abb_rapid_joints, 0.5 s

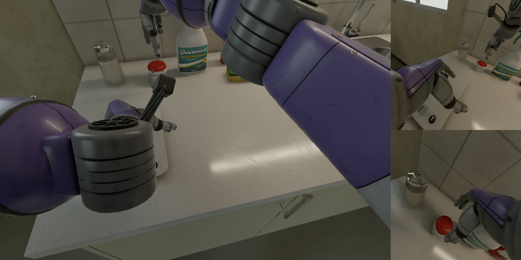R joints 121 -2 -72 27 -118 67 -158, 744 -18 121, -2 0 -100, 99 14 -2, 79, tips 15 0 124, 24 94 126, 6 94 125, -10 40 66. L joints 106 27 -87 139 25 -115 159, 459 11 93, 53 -47 -70, -67 -74 0, 54, tips 15 0 124, 15 -94 126, 6 -44 74, -10 -40 66. Torso joints 400. Camera 173 -18 367, 64 -15 -75, -22 -98 0
T_ROB_R: MoveAbsJ [121.1,-1.6,-71.9,27.3,-117.5,66.5,-158.3], vmax, fine, tool0;
T_ROB_R: g_MoveTo 79.4;
T_ROB_R: Set_thumb [15.0,-0.5,124.2];
T_ROB_R: Set_index [23.6,93.9,125.6];
T_ROB_R: Set_middle [6.0,94.0,125.3];
T_ROB_R: Set_ring [-10.2,40.2,65.9];
T_ROB_L: MoveAbsJ [106.3,27.3,-87.0,139.4,25.5,-115.2,158.6], vmax, fine, tool0;
T_ROB_L: g_MoveTo 54.2;
T_ROB_L: Set_thumb [15.4,0.4,124.0];
T_ROB_L: Set_index [15.2,-94.0,125.7];
T_ROB_L: Set_middle [6.2,-43.5,73.9];
T_ROB_L: Set_ring [-9.7,-40.1,66.0];
Set_torso [399.6];

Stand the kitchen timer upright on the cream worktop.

T_ROB_R: MoveAbsJ [117.9,0.3,-73.2,31.5,-118.8,64.6,-155.6], vmax, fine, tool0;
T_ROB_R: g_MoveTo 79.7;
T_ROB_R: Set_thumb [15.1,-0.8,124.5];
T_ROB_R: Set_middle [6.5,93.8,125.3];
T_ROB_R: Set_ring [-10.2,40.2,65.8];
T_ROB_L: MoveAbsJ [106.4,27.4,-86.8,139.5,25.8,-115.1,158.5], vmax, fine, tool0;
T_ROB_L: g_MoveTo 54.4;
T_ROB_L: Set_thumb [15.4,0.5,124.0];
T_ROB_L: Set_index [15.4,-94.5,124.9];
T_ROB_L: Set_middle [6.2,-43.9,74.0];
T_ROB_L: Set_ring [-9.7,-40.1,66.3];
